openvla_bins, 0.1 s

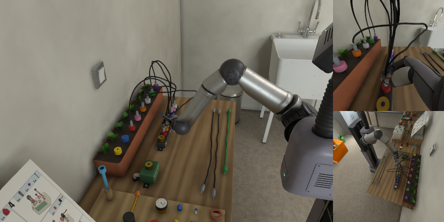R -12 63 1198, -65 34 68, 48 -51 71, 3, tips 13 31 105, 20 46 106, 6 49 106, -8 34 55. Base. Camera 808, -5 -83 -56

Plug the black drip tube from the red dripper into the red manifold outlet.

128 128 128 128 128 128 0 128 129 128 128 126 127 128 128 128 128 128 128 128 128 128
